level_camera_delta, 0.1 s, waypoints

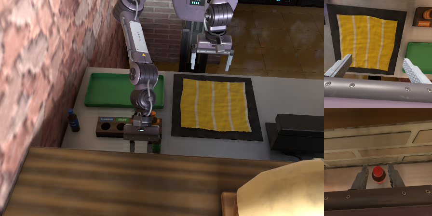R -47 882 542, -3 71 -70, -100 0 4, 41. L 190 733 850, 0 100 0, -100 0 6, 110. Base. Camera 991, 2 75 66, 100 -3 0

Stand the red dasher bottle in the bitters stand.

R499500500500499499466 L500500500500500500500 B501500500
